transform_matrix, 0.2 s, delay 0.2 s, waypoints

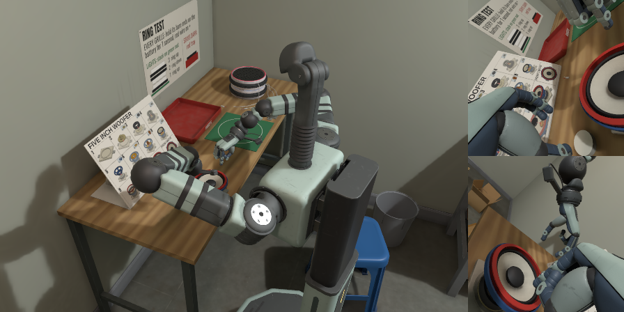R 432 -122 139, 9 32 -94, 25 91 33, 0, tips 18 37 68, 14 40 105, 5 36 62, -9 34 56. L 485 30 136, 19 -4 -98, -80 57 -18, 45, tips 12 -10 104, 20 -68 106, 5 -68 105, -8 -34 54. Base. Camera -297 824 1089, 46 -65 -61, -81 -58 1
right matrix: -0.964 0.252 0.087 0.432 0.267 0.908 0.323 -0.122 0.002 0.334 -0.942 0.139; gripper: 0.000; thumb: 0.018 0.037 0.068; index: 0.014 0.040 0.105; middle: 0.005 0.036 0.062; ring: -0.009 0.034 0.056
left matrix: -0.563 -0.804 0.190 0.485 -0.823 0.567 -0.042 0.030 -0.074 -0.181 -0.981 0.136; gripper: 0.045; thumb: 0.012 -0.010 0.104; index: 0.020 -0.068 0.106; middle: 0.005 -0.068 0.105; ring: -0.008 -0.034 0.054
base: 0.000 0.000 0.000

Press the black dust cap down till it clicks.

right matrix: -0.942 0.318 0.106 0.442 0.335 0.888 0.315 -0.063 0.006 0.333 -0.943 0.117; thumb: 0.018 0.037 0.067; index: 0.014 0.041 0.105; ring: -0.009 0.034 0.057
left matrix: -0.541 -0.754 0.373 0.519 -0.827 0.558 -0.073 0.103 -0.153 -0.348 -0.925 0.146; gripper: 0.046; thumb: 0.013 -0.010 0.105; middle: 0.005 -0.067 0.105; ring: -0.008 -0.034 0.055
base: -0.001 0.000 0.000
